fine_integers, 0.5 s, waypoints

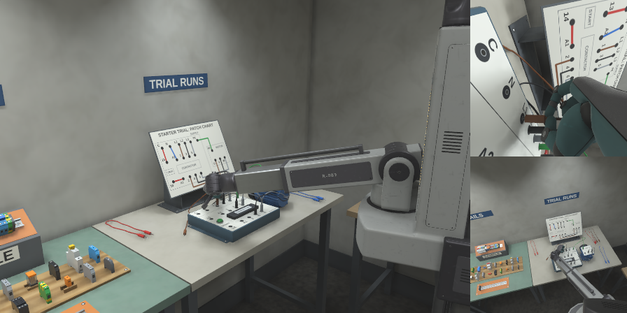R 743 -131 81, -15 -70 -69, 89 -40 21, 0, tips 16 43 101, 22 53 103, 7 33 70, -8 29 64, -17 31 57. Base. Camera 34 1213 667, 41 -88 -26, -91 -42 -1
74285,-13122,8131,21194,12444,-7068,0,1596,4310,10112,2241,5313,10331,664,3288,7042,-768,2906,6414,-1704,3055,5702,0,0,0

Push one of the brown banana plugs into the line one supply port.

74071,-13286,6789,21184,12445,-7108,0,1953,5624,9289,2294,3709,9011,663,3289,7006,-834,2932,6280,-1704,3055,5803,9,-1,1
